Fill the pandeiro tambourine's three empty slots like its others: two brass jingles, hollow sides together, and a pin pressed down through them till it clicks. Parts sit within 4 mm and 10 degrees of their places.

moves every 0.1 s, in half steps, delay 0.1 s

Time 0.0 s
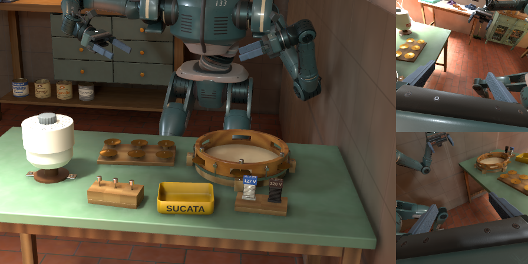C521 R439598705586536463461497408110e380564799 L537591681408539505506502600110e604627724

hold
B501499501
B503496503
B506492507
B510488510
B513484514
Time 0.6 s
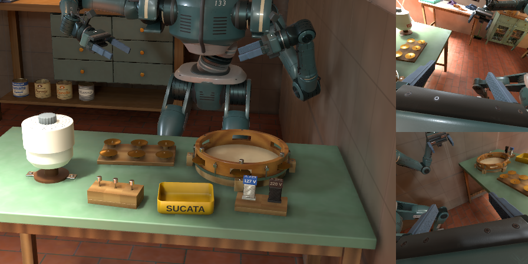C521 R438597704586536464462497407110e378564797 L536591681408539504505502600110e603627724

B516480517
B518476520
B520474522
B523471524
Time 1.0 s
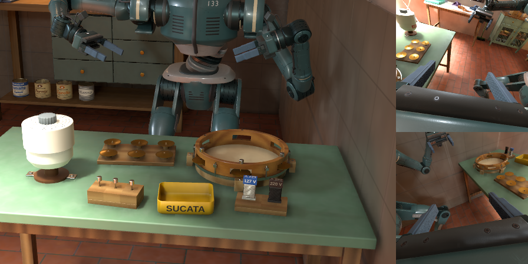C521 R433597695588536468467497406110e368564785 L532591677408539499500502600110e597627723

B525468527
B527466529
B529465530
B530464531
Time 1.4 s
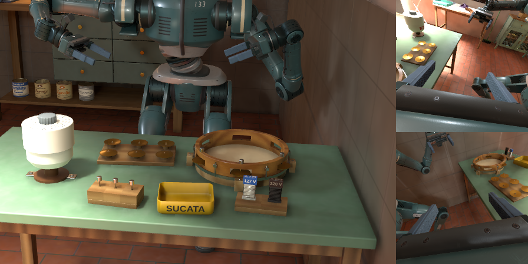C521 R425598681590536475474497403110e354564766 L525591671408539492492502600110e586627722

B530463532
B530462533
B531461533
B531462532
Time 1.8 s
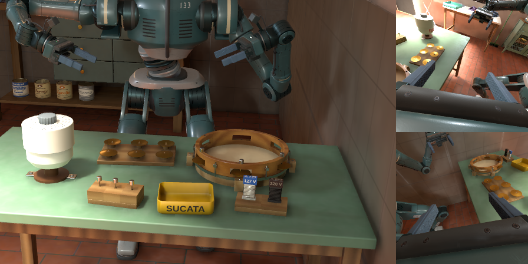C521 R417597663592536484484497401110e338564740 L518591662409539483483502599110e574627719

B531463532
B530464531
B528466530
B525468528
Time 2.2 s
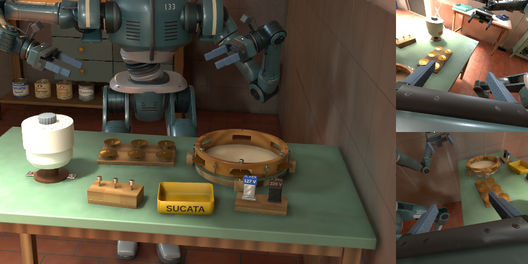C521 R411598644593536493493497400110e325564714 L512591653411539475474502596110e562627715

B524469526
B522472523
B520475521
B517479518
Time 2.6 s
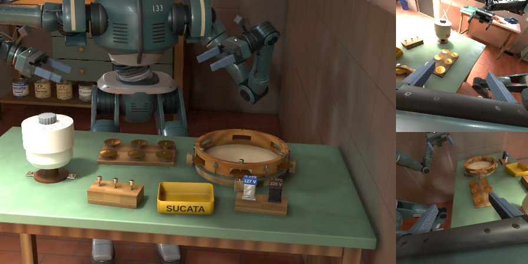C521 R408598629593536500501497400110e317564691 L507591645414539468466502594110e553627711

B514483515
B510487512
B507490508
B504494505
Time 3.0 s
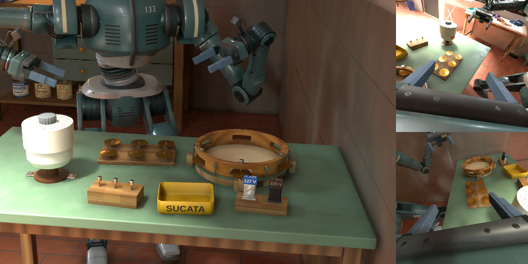C521 R407598619593536504506497400110e313564678 L505591640415539464462502592110e547627708

hold
hold
hold
hold
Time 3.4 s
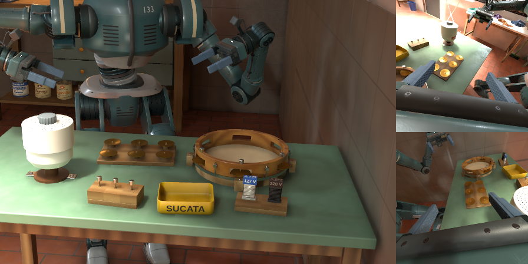C521 R406597618593536505506497400110e312564675 L505591640416539463461502592110e546627708

L482512490502502492460
L462524480505502485460
L441536468507502477460
L428544462509504471460
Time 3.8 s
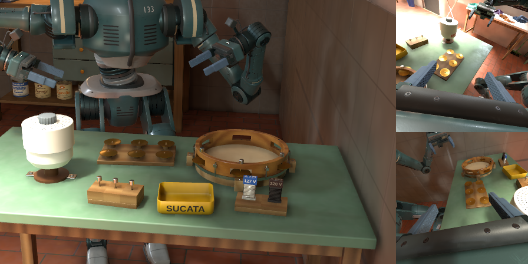C521 R406597618593536505506497400110e312564675 L501594638417544465462503593100e547627705

L420550455510506468468e481482429
L416552454514506464500e471480419
L414554454514504464500e462478416
L414554454512504464500e457472419
